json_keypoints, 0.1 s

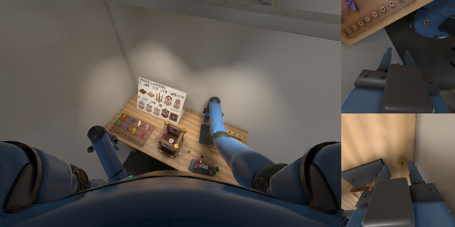R 591 -303 41, 0 0 -100, 92 -38 0, 53. L 318 362 143, 0 0 -100, -87 -50 -1, 36. Base. Camera 100 0 890, 54 0 -84, 0 -100 0
{"right": {"points": [591.4, -303.4, 161.2, 557.5, -289.5, 41.3, 624.6, -317.0, 41.0]}, "left": {"points": [317.2, 361.8, 263.3, 293.5, 348.5, 143.1, 342.0, 376.2, 143.4]}, "base": [0.0, 0.0, 0.000]}

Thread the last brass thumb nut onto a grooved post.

{"right": {"points": [591.3, -303.4, 160.1, 557.3, -289.4, 40.2, 624.4, -317.0, 39.9]}, "left": {"points": [316.9, 361.7, 262.4, 293.1, 348.3, 142.2, 341.6, 376.1, 142.5]}, "base": [0.0, -0.2, 0.000]}
